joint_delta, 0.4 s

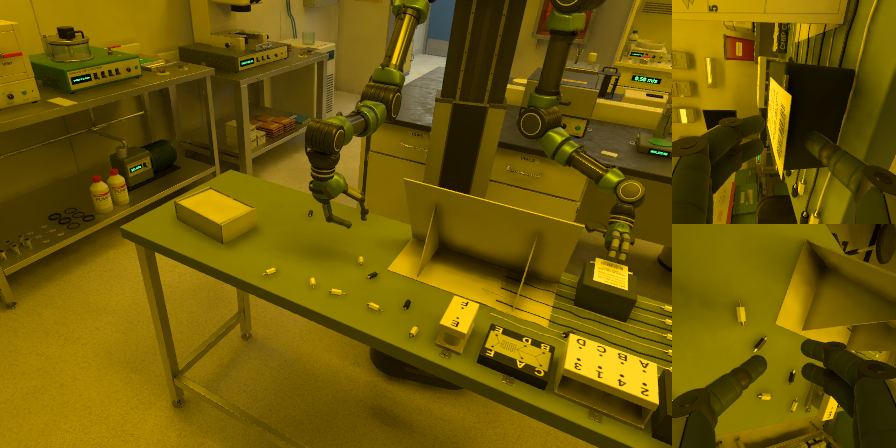R joints 12 29 68 -2 -96 -120, 606 -262 1010, -18 59 -79, -23 75 62, 30, tips 0 -24 146, 12 23 147, -12 23 146. L joints 51 -7 84 38 -65 -79, 476 413 925, 95 -25 -21, -21 5 -98, 35, tips 0 27 145, 12 -25 147, -12 -25 146. Torso joints 793. Base. Camera 1600 -76 1608, -83 -20 -52, -25 97 4

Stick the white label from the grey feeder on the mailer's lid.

R500500500500500500501t500500500i500500500m500500500 L500500500500500500486t500493500i500509500m500507500 B500500500
